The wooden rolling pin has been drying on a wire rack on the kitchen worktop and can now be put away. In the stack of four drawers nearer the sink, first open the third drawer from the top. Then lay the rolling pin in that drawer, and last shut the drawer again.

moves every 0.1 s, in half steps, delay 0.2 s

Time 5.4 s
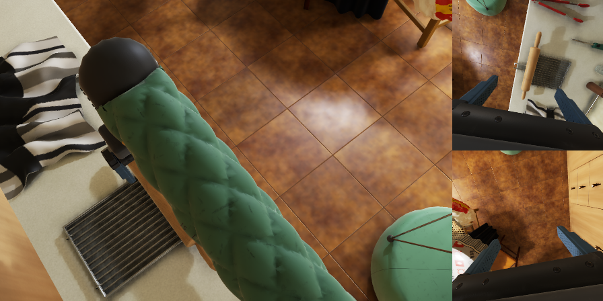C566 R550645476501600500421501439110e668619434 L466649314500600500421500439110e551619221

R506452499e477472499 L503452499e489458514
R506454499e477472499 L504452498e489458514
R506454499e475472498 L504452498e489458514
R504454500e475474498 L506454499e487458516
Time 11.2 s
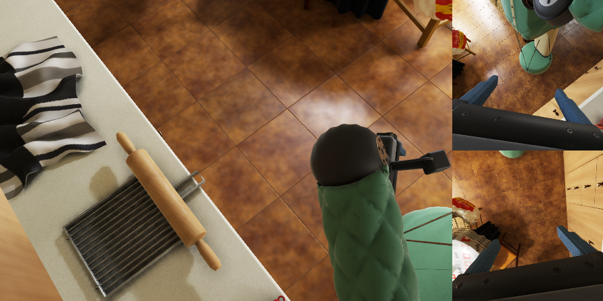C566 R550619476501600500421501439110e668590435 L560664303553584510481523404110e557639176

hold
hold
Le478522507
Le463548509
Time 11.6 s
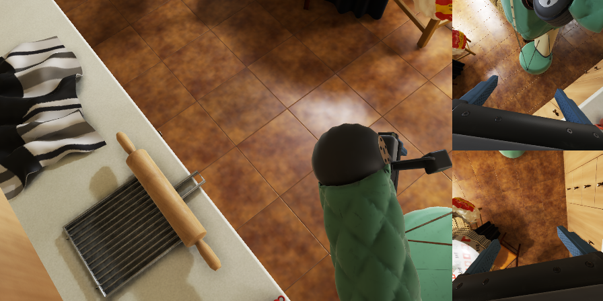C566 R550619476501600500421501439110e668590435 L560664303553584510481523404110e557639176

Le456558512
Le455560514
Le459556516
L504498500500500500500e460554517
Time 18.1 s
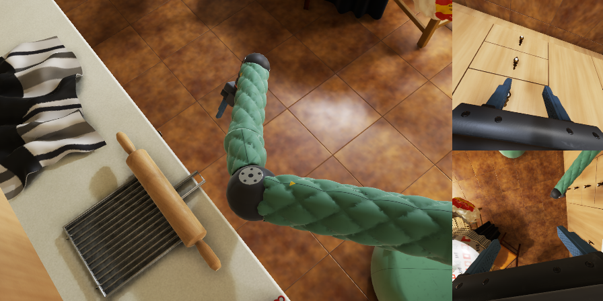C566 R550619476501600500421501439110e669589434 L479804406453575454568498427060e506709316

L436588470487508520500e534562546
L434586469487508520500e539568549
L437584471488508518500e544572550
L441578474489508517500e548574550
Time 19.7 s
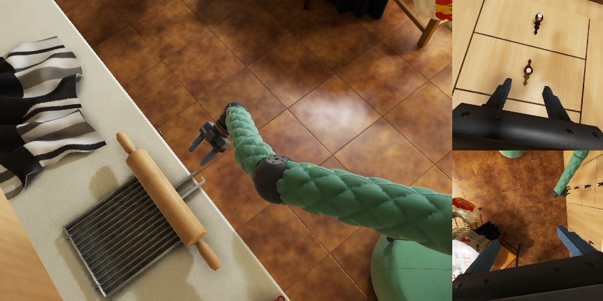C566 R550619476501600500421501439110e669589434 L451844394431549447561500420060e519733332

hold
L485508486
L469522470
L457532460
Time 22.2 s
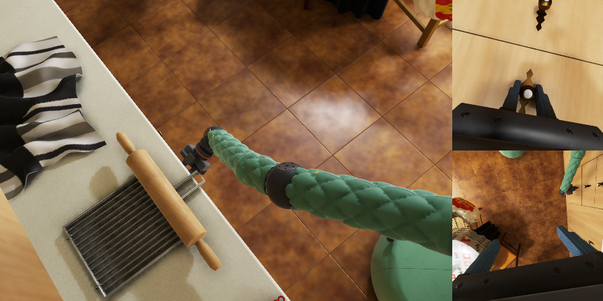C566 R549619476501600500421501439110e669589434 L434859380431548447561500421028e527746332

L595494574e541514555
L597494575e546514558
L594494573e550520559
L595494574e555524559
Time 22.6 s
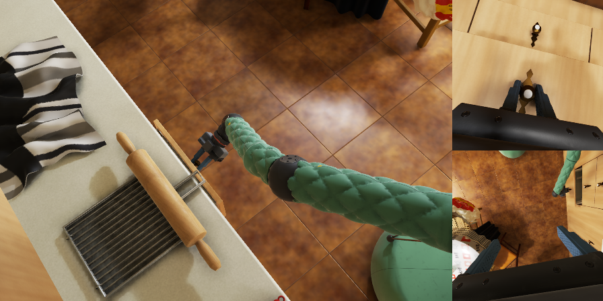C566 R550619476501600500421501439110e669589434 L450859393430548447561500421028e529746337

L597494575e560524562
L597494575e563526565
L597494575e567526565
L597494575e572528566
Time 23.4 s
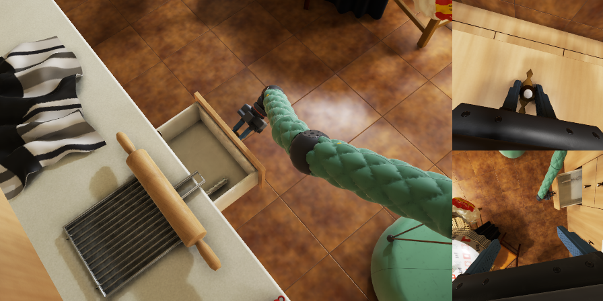C566 R550619476501600500421501439110e669589434 L487859422431548446561500421028e543748355

L575494558e586524555
L559494545e575522546
L534494525e554518530
Le537514519
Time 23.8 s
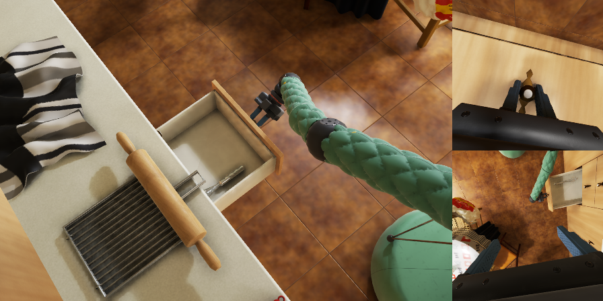C566 R550619476501600500421501439110e668589434 L503859434431548446561500421028e555751365

hold
hold
L502494497500500500500
hold
hold
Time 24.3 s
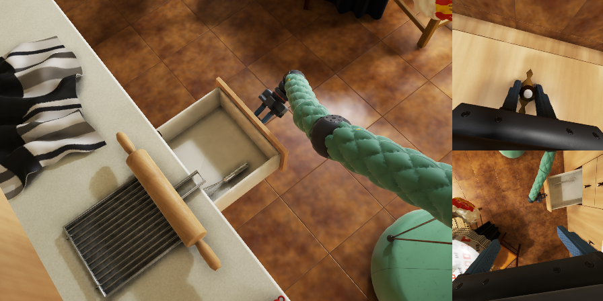C566 R550619476501600500421501439110e668589434 L506859436431548446561500421028e558752368

hold
L502494497500500500527
hold
hold
hold
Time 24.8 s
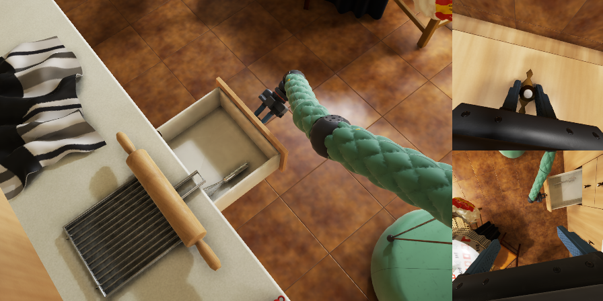C566 R550619476501600500421500439110e668589434 L506859436431548446561500421028e558751367

L503494499500500500535
L510476507502502497500
L521448516505502496500
L526418519506502494500
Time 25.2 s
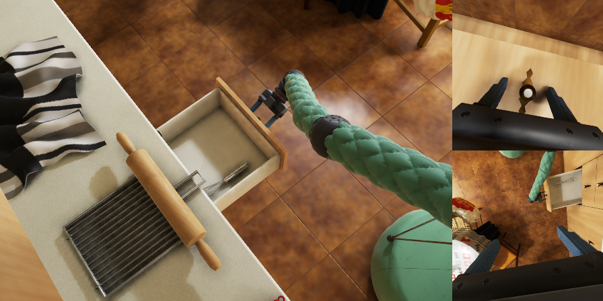C566 R550619476501600500421500439110e668589434 L506859436431548446561500421086e558751367

L532400521505502492500e449442491
L524386511505506492500e434430481
L517384499505512492500e430428472
L500386481502518494500e425428454
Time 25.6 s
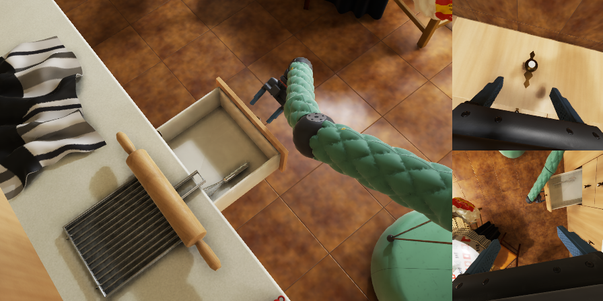C566 R550619476501600500421500439110e668589434 L511842440432554450559500419090e545741363

L489388469500524496500e425426447
L481392456499528497500e426428438
L475392450499530497500e429422430
L474396448498530499500e437424428
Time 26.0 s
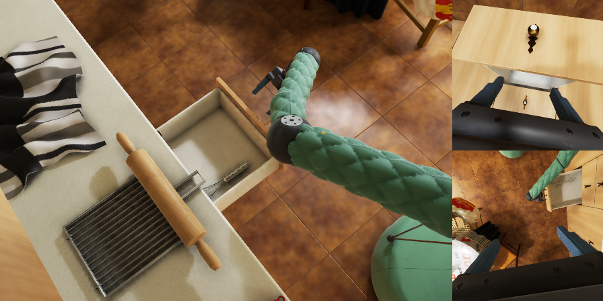C566 R550619476501600500421500439110e668590434 L511820436428558462546500411090e528724353

L474398448498528499500e444426425
L473398447498528499500e448428421
L471402445497530498500e453428415
L472404444498530496500e457430408
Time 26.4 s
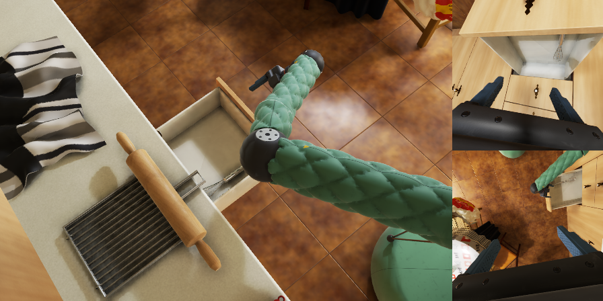C566 R550619475501600500421501439110e669589434 L505799426422559478526499404090e512706336

L473404442499528497500e464434405
L473404439499528497500e468436396
L472404437498528496500e473442387
Re470526502 L472408437499528494500e479446382
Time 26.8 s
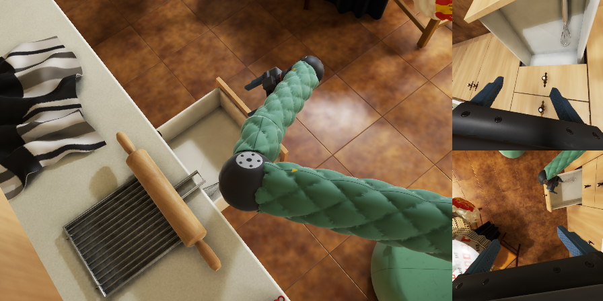C566 R550619475501600500421501439110e669589434 L499780414421560494505498400090e503690315

L472410437499528494500e486446379
Re468530501 L470412433499528494500
L471412431499528494500e500462367
Re468532498 L471418427497528493500
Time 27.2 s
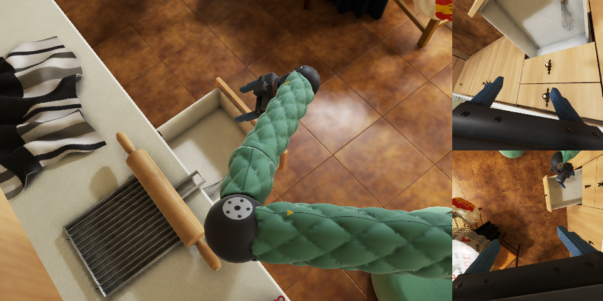C566 R550619476501600500421501439110e669589435 L493762401423563510485497401090e498678289

L470416428497526493500
L470426426497526493500
L467422422497526493500
L468428420497526491500e538500372
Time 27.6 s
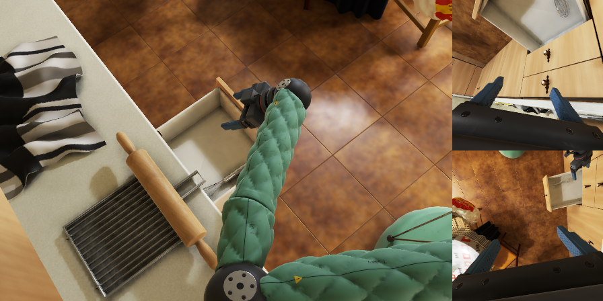C566 R550619475501600500421500439110e669590434 L487746386430567523465496406090e499671259

L468430420497524491500
L466430416497524491500
R504498500 L467438414494522491500
L465442411492522490500
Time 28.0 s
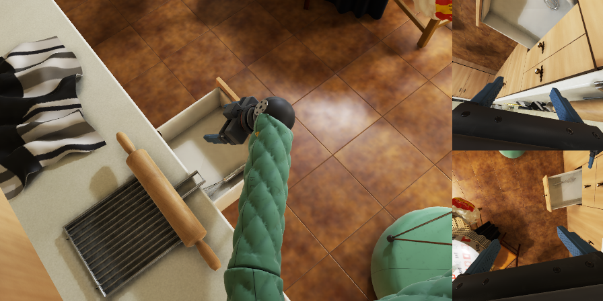C566 R550619475501600500421500439110e669590435 L480732370439572534449497414090e507672229

L466446409493522488500
R504498500 L465448406493520488500
L463452402492520487500
L463458402490518489500
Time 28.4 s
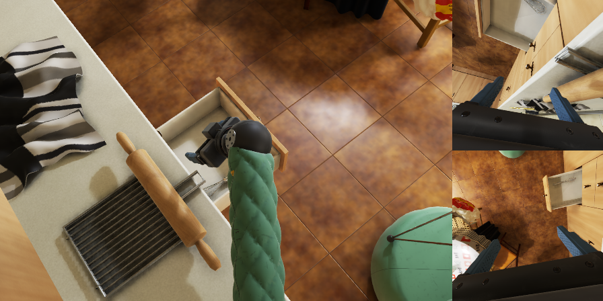C566 R550619476501600500421500439110e668590435 L472721351451578539435498424090e518679207

L463462400490518489500e535530461
L463468402489516488500
L465472403489514488500
L471480417489512491500
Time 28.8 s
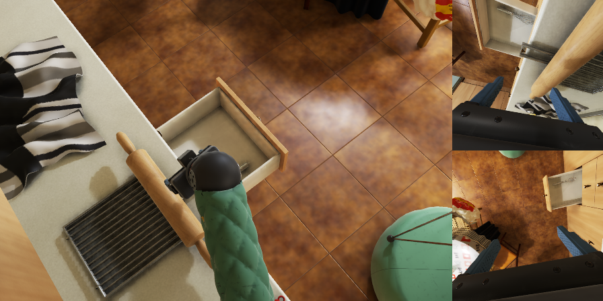C566 R550619476500600500421500439110e668590435 L464713331463584540426499433090e528686194

L477486433491508492500
L488490464494504494500
L498494484
hold
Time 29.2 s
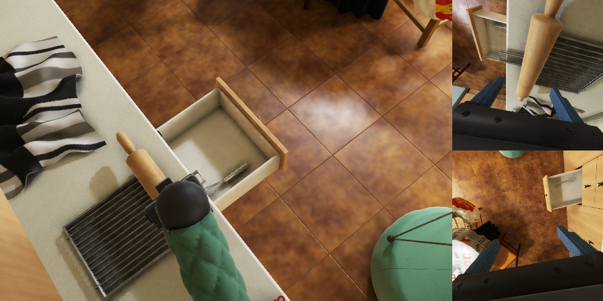C566 R550619476501600500421501439110e668590435 L458710315472589537421500439090e534690188

hold
hold
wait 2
L503496502
hold
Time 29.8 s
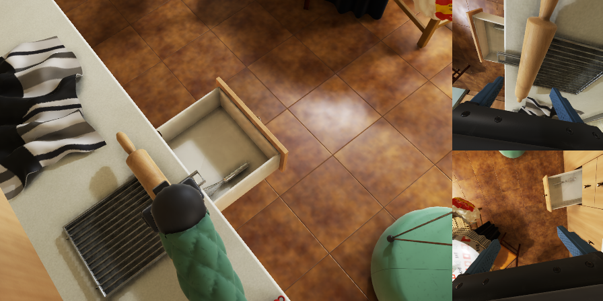C566 R550619476501600500421501439110e668590435 L457709314473589536421500439090e534690188

hold
hold
L497518508
L489540517
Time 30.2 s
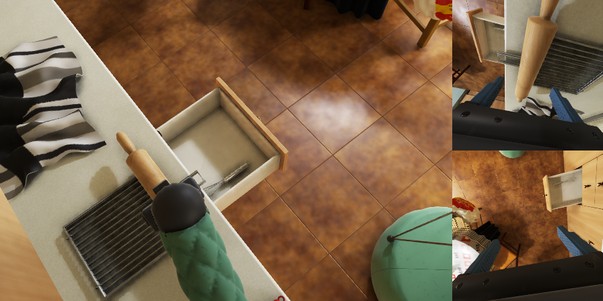C566 R550619476501600500421501439110e668590435 L457709315473589536421500439090e534690188

L486552522e481494521
L486550522
L487544520
L489544517
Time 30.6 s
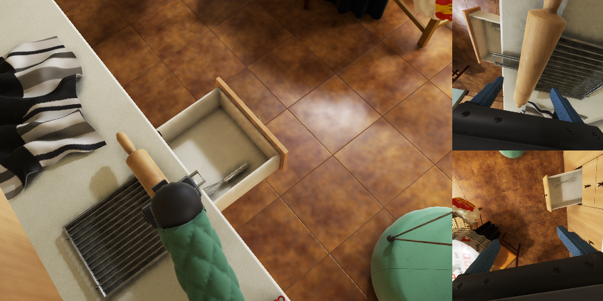C566 R550619476501600500421501439110e668590435 L455718318473589536421501439090e532689189

L489538517
L490538515
L492536516
L492536516
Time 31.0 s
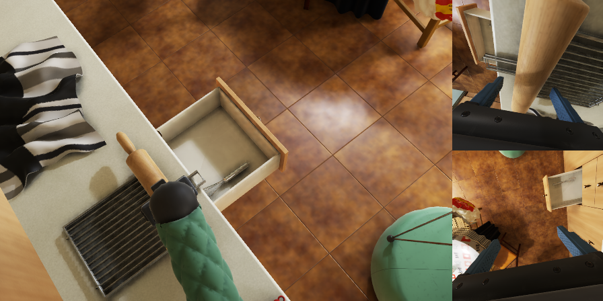C566 R550619476501600500421501439110e669590435 L452728322473589536421501439090e530688192

L493518510
hold
hold
L506494499499500502460
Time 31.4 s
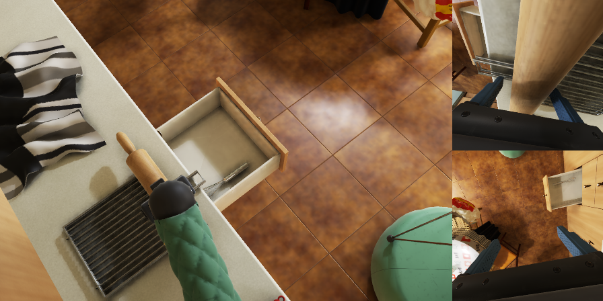C566 R549619476501600500421501439110e669590435 L449734324473589536421500439090e528686194

L504496500499500502460
L504496500500500500460
hold
L503496499500500500460
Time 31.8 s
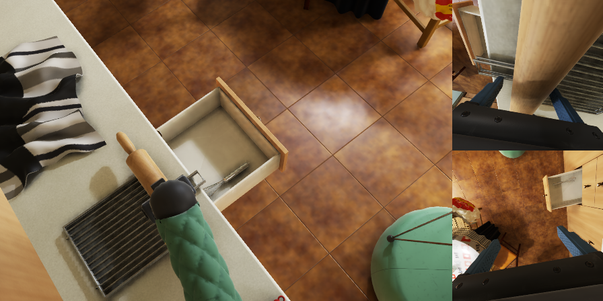C566 R550619476500600500421500439110e669590435 L450734324472589536421500439080e528686194

L503496499500500500490
L503496499500500500490
L503496499500500500490
L503492499
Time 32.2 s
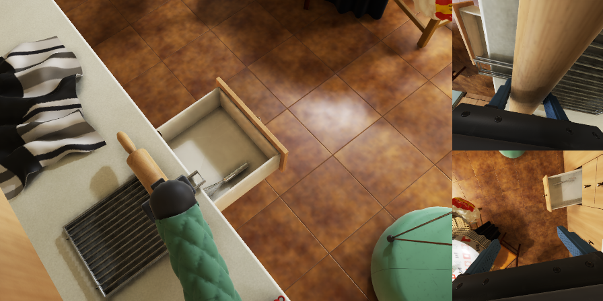C566 R550619476501600500421501439110e669590435 L450734324473589536421500439055e528686194

L504468500
L507436504
L517410521498498499500
L529404540498494496500
L542434568495490492500
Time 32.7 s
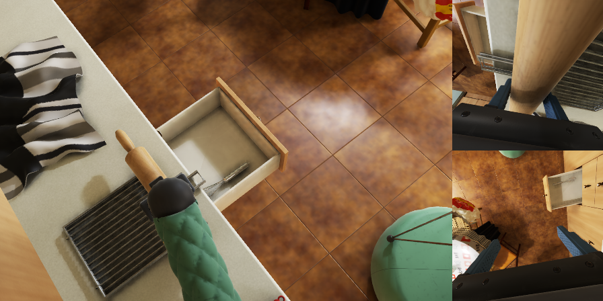C566 R549619476501600500421501439110e669590435 L450729325473589536421500439055e528685194

L551472588495486490500
L555500600493484488500
L555512600493484488500
L554518597493482488500e449454598
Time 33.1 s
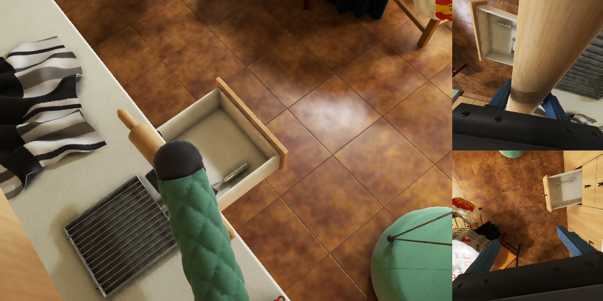C566 R550619476500600500421500439110e669590435 L457717337475592531426502433055e521679204

L551522595493480488500e452452600
L548524595495476490500
L546534594496476488500
L542542594497474491500
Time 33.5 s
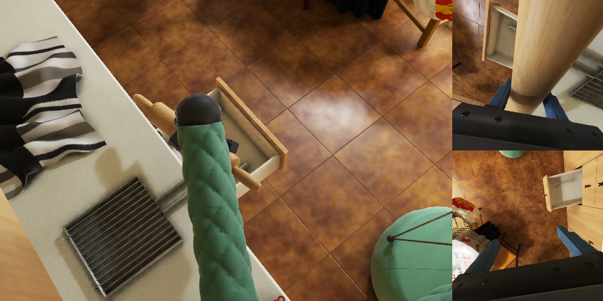C566 R549619476501600500421501439110e669590435 L467722357479595523436504423055e511670222

L537550590497472491500
L533558588497470493500e468486622
L529562581497468493500e474490617
L525566578497468493500e479496617
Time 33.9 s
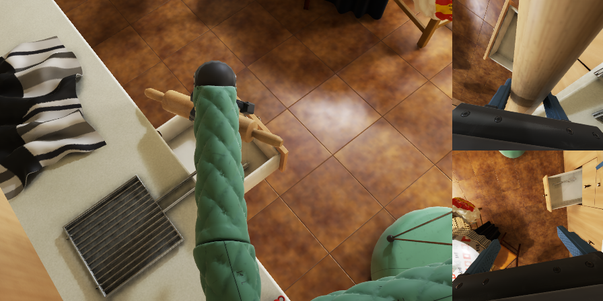C566 R550619476501600500421501439110e669590435 L475732377483597516452506412055e503665243

L523574575497466493500e482508620
L516580570498464496500e486518617
L513582565497464498500e490526615
L506586557497464498500e494532608
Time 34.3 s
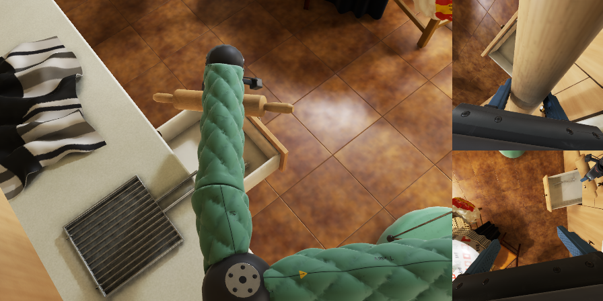C566 R550619476501600500421501439110e669590435 L480747393485598509475505403055e499663265

L505590555497462498500e498540610
L502592549497462501500e501546608
L498594547497462501500e505552606
L496598540496464500500e509558604
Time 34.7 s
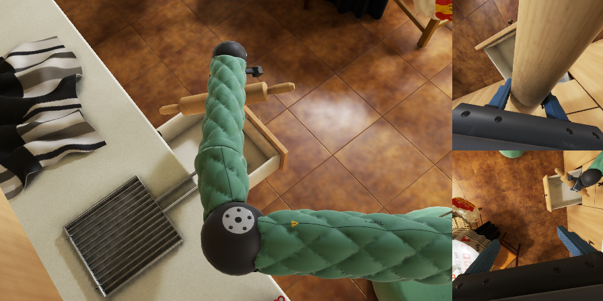C566 R550619476501600500421501439110e669590435 L482766406486599502502502400055e498668285

L490596537496464500500e512562599
L489598531494462501500e517568595
L487598527494462501500e521574592
L486596525494464501500e525578590
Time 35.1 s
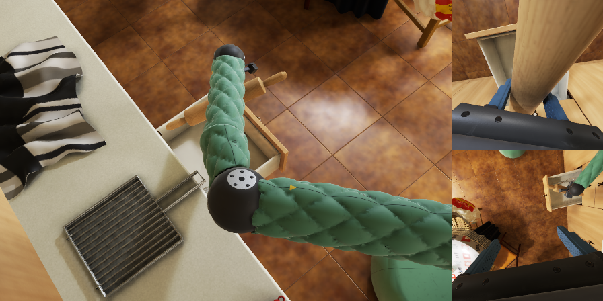C566 R550619476501600500421501439110e669590434 L481787415487599494529498404055e500678304

L486588522494468501500e529576588
L487576516494474501500
L489554510496480502500
L493526503497488501500
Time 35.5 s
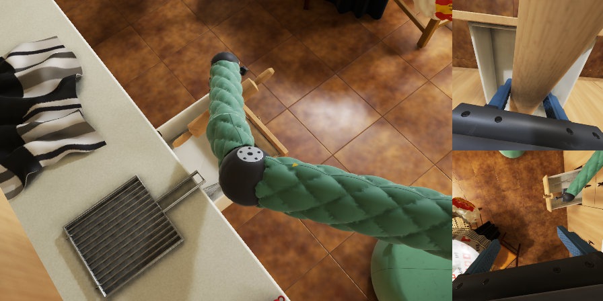C566 R550619476501600500421501439110e669589434 L478809421490599486553494415055e504690320

hold
hold
hold
hold
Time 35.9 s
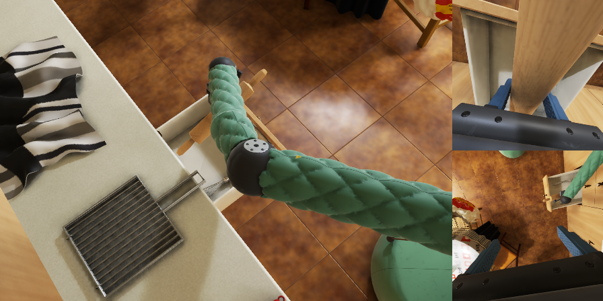C566 R550619476501600500421501439110e669589434 L476818423491598483561492421055e506697325

hold
hold
L499492497
L499492497
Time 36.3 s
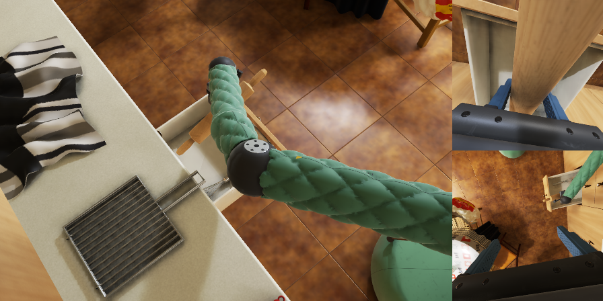C566 R550619476501600500421501439110e669589434 L476817423491598483561492421055e506697325

hold
hold
hold
L493518493
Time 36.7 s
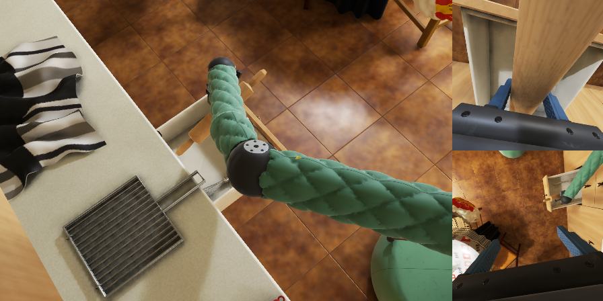C566 R550619476501600500421501439110e669589434 L476817422491598483561492421055e506697325

L482546484501500498500
L470566473498500499500e520564525
L461564468e520558527
L454554461496500502500
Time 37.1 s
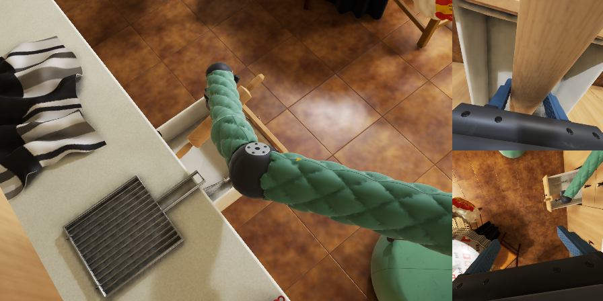C566 R550619476500600500421500439110e669589434 L473824420492598483561491421055e507701325

L448542455497500505500
L443528451495500508500
L440522449495500508500
L441520452493500510500e517540521
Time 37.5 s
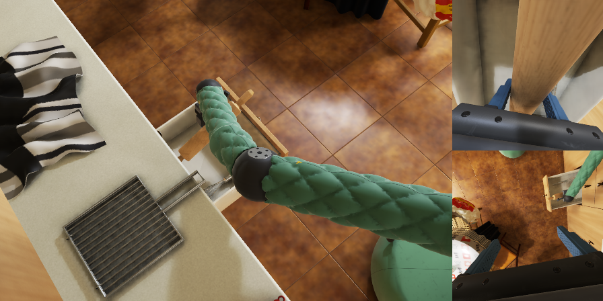C566 R549619476501600500421501439110e669589434 L463836413490598481561490421055e509708326

L444524454492502509500e522544529
L461530468492502509500e528552537
L478540479493502510500e533562545
L493544493492502512500
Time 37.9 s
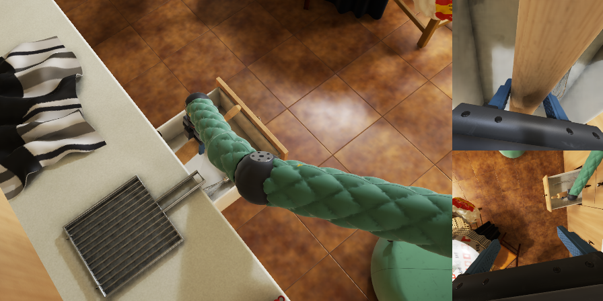C566 R550619476501600500421501439110e669589434 L451842403485596476561490421055e510713326

L498544496492500512500
L504544500493500510500
L504546498493502510500
L506546499493502510500
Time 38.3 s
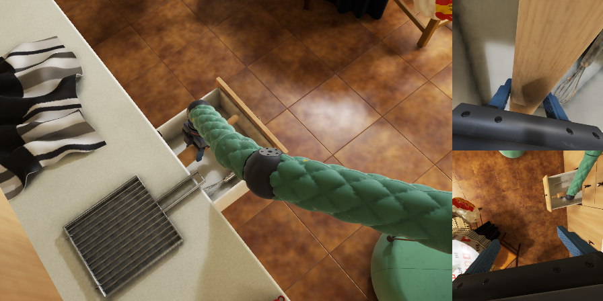C566 R550619476501600500421501439110e669589434 L448853401478593471561490421055e514721331

L507546500493502510500
L507540500495502508500
L507532497496502507500
L507516497497500505500
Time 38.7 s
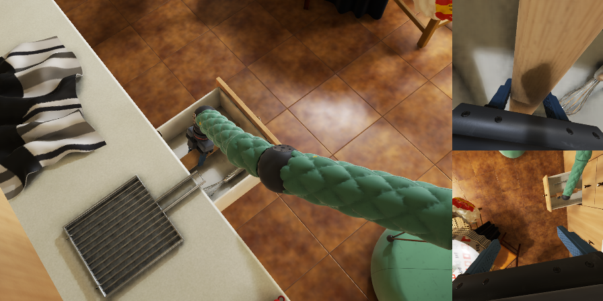C566 R550619476501600500421501439110e669589434 L448864401472590467561490421055e522733338

hold
hold
hold
L505488496
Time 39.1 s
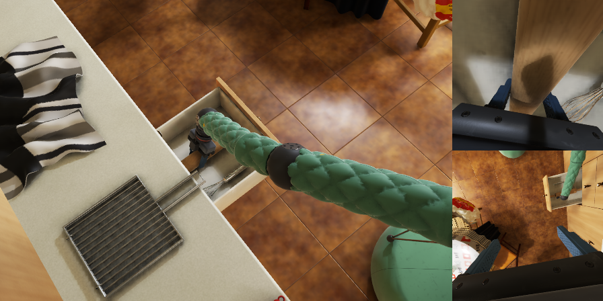C566 R550619476500600500421500439110e669589434 L448869401470589466561490421055e528740342

hold
hold
hold
L505488496
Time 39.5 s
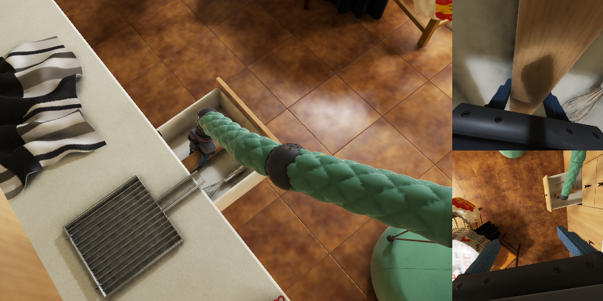C566 R550619476501600500421501439110e669589434 L448869401470589465561490421055e528739342

hold
hold
hold
L506488499500500500523
L506490499
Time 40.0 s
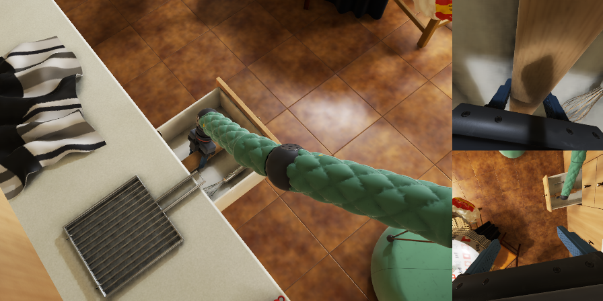C566 R550619476501600500421501439110e669589434 L448868401470589465561490421055e527739342

hold
hold
L505492496
L509480501
L517458511
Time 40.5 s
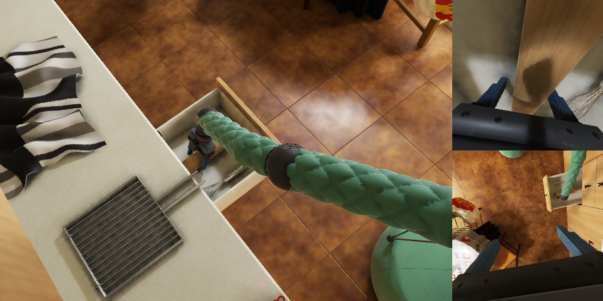C566 R550619476500600500421500439110e669589434 L448868401470589465561490421078e528739342

L523430520
L531410525
L536396528499500502500e471430498
L543396533e480432506
